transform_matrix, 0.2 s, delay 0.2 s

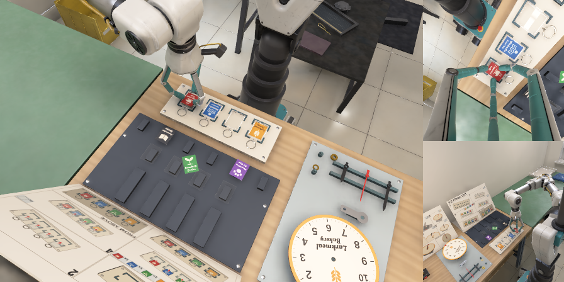R 329 -115 28, -14 -2 -99, 99 10 -14, 30, tips 0 -21 200, 19 11 200, -19 10 200. Camera 739 167 644, -45 -23 -87, -51 86 4
matrix: -0.097 0.985 -0.140 0.329 0.995 0.096 -0.017 -0.115 -0.003 -0.141 -0.990 0.028; gripper: 0.030; thumb: 0.000 -0.021 0.200; index: 0.019 0.011 0.200; middle: -0.019 0.010 0.200

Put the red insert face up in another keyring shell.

matrix: -0.093 0.986 -0.139 0.328 0.996 0.092 -0.012 -0.115 0.001 -0.139 -0.990 0.026; gripper: 0.015; thumb: 0.000 -0.021 0.199; index: 0.011 0.010 0.198; middle: -0.010 0.009 0.198
